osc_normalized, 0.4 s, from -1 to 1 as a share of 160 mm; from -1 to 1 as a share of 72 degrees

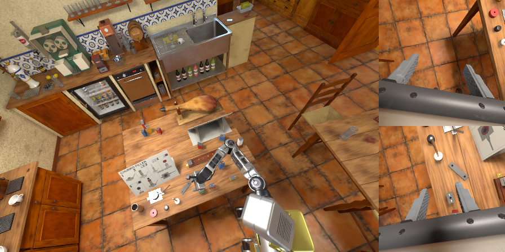R 443 -262 295, 46 12 -88, 24 -97 -1, 50. L 429 249 382, 49 -7 -87, -13 -99 1, 85. Base. Camera 314 -22 1421, 11 -54 -83, -99 2 -14

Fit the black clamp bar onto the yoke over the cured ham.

[0.237, -0.169, -0.525, -0.010, 0.027, 0.216, 0.09, 0.000, 0.000, 0.000, 0.000, 0.000, 0.000, -0.55, 0.000, 0.000, 0.000]
